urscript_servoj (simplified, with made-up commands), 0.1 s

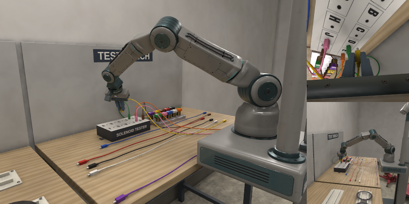R joints -47 55 -41 78 3 47 78, 688 151 129, 30 -42 -85, 83 55 2, 11. Torso joints 561. Base. Camera -201 786 377, 70 -69 -20, -70 -71 -1
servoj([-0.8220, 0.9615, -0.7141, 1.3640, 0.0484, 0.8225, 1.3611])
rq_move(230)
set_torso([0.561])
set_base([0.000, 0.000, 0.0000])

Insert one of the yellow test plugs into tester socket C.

servoj([-0.8518, 1.0095, -0.7332, 1.3844, 0.0273, 0.7725, 1.3914])
rq_move(255)
set_base([0.000, 0.000, 0.0002])
